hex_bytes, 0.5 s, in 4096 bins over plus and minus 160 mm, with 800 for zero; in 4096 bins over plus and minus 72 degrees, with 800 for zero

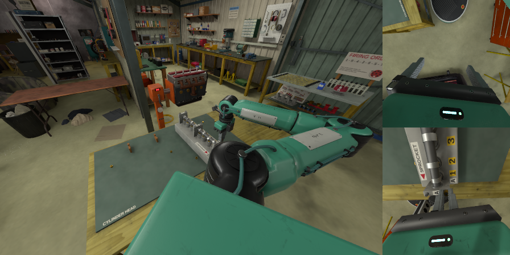R 171 489 526, 0 100 0, 77 0 64, 11. L -420 95 -222, 1 100 0, 17 -1 -98, 110. Base. Head -66 38. Camera 668, 0 62 78, 100 0 0

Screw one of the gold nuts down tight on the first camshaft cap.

80480B7F77FC802EA3FFF8057FE7FF800800800000800800800800800
